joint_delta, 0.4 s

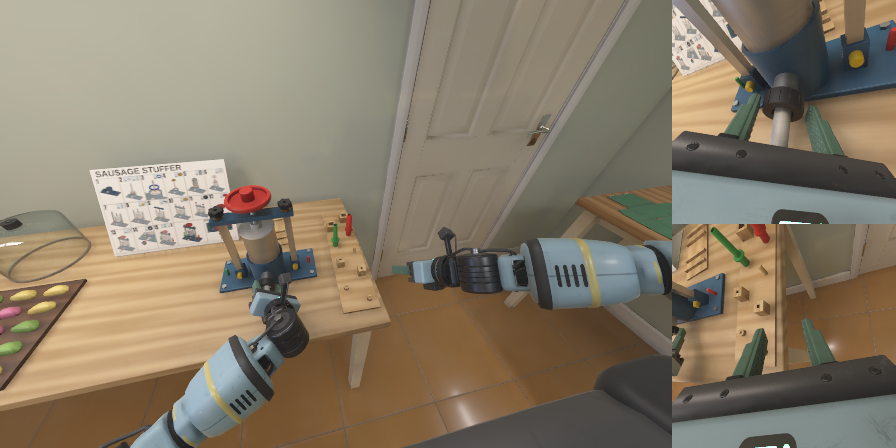R joints 115 66 -123 118 24 -30 91, 525 -283 873, 67 28 -69, 14 -96 -26, 44. L joints 52 11 -60 90 -34 -81 39, 582 97 815, 87 30 -40, 0 -80 -60, 56. Torso joints 442. Base. Head -12 40. Camera 177 -17 1364, 75 -16 -64, -21 -98 0

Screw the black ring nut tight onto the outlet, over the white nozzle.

R499500500500499500501500 L430552616594637670667500 B500500500 E499500
